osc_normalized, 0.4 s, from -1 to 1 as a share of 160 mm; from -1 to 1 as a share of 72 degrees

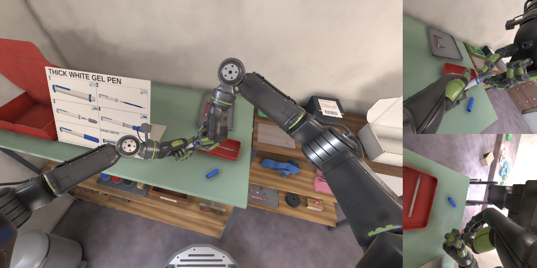R 433 6 154, 7 68 -73, -82 -38 -43, 3, tips 15 36 124, 23 55 125, 5 54 125, -10 43 56, -22 42 51. L 407 14 81, -47 -81 -35, -88 41 21, 0, tips 54 -100 78, 23 -46 56, 5 -44 52, -13 -42 46, -29 -42 45. Base. Head 0 49. Camera 101 1 570, 66 0 -76, 0 -100 0

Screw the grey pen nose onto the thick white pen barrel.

[0.008, 0.004, 0.002, 0.043, 0.276, -0.333, 1.00, 0.000, 0.000, 0.000, 0.000, 0.000, 0.000, 0.000, 0.000, 0.000, 0.000, 0.000, 0.000, 0.000, 0.000, 0.000, -0.001, 0.002, 0.000, 0.000, 0.000, 0.000, 1.00, 0.000, 0.000, 0.000, 0.000, 0.000, 0.000, 0.000, 0.000, 0.000, 0.000, 0.000, 0.000, 0.000, 0.000, 0.000, 0.000, 0.000, 0.000, 0.000, 0.000]
